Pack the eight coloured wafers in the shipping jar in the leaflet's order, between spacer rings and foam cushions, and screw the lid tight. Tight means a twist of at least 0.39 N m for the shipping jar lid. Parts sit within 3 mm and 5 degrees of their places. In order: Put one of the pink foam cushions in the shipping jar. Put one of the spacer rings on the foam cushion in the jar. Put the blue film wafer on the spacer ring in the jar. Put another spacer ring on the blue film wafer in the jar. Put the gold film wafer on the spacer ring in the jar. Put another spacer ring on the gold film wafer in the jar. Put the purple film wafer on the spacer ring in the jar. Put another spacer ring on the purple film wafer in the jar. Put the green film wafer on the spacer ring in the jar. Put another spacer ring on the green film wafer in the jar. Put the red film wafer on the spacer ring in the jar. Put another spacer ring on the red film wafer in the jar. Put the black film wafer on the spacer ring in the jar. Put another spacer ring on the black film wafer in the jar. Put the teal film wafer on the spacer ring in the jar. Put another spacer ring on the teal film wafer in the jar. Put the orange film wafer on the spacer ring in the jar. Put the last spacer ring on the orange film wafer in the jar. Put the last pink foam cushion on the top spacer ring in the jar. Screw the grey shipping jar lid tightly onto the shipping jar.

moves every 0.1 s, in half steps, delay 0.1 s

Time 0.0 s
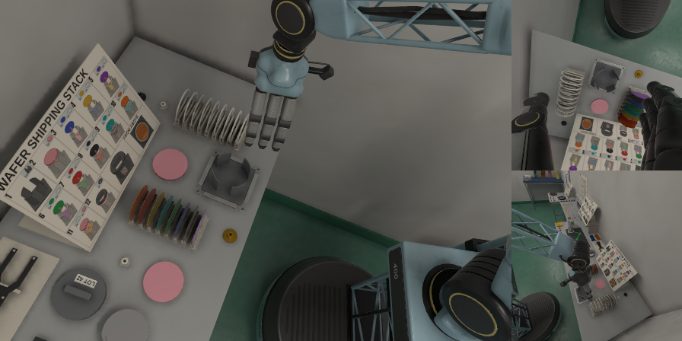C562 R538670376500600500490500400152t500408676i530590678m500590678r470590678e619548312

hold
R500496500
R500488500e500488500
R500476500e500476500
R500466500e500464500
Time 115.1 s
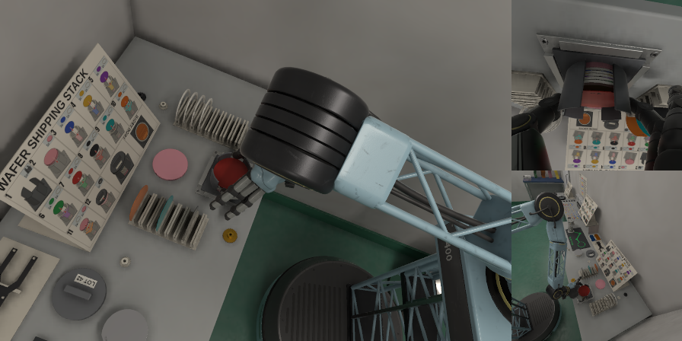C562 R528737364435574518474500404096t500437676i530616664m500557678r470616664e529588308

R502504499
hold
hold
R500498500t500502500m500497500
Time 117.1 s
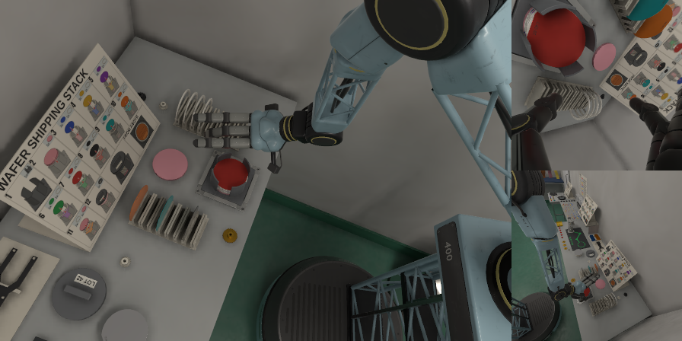C562 R521712380433571521426436479112t500431676i530625657m500566678r470624657e555552333

R473498564434570521500
R475498563434570521500e569496576
R475498563434570521500
R475500563433572522500
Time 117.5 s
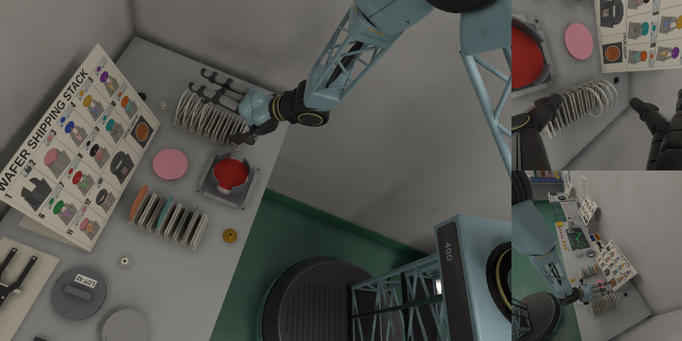C562 R515712393433571522443432547112t500431676i530625657m500566678r470624657e570550350

R475500563432574525500
R478500556430578526500
R481500550430578526500
R484506540434572523500
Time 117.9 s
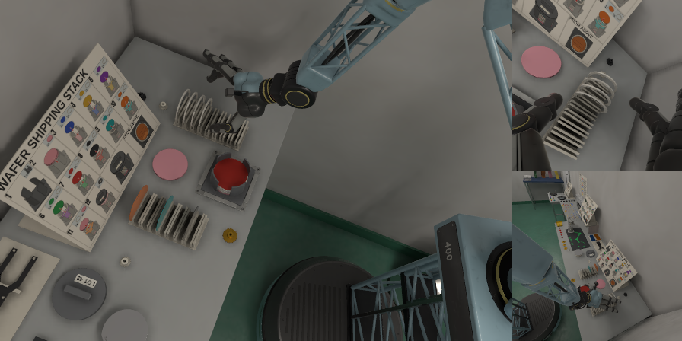C562 R510712406434571524494463593112t500431676i530625657m500567678r470624657e586553366

R490522531446558520500
R492548520464538515500
R494572509481520508500
R498586501493508505500
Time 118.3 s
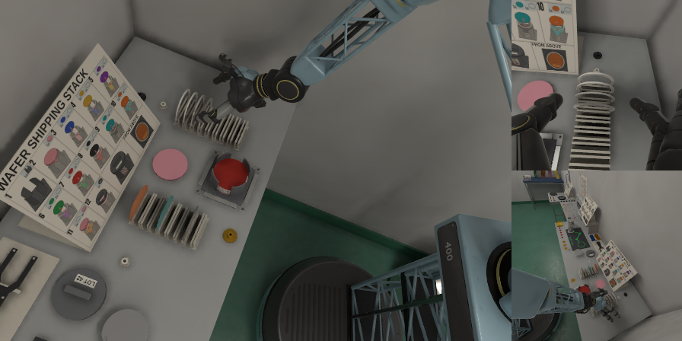C562 R508719412434572524533498595112t500431676i530625657m500567678r470624657e599562378

R500582500
R502564499
R502542499502500499500e479532502
R502520499e483514497
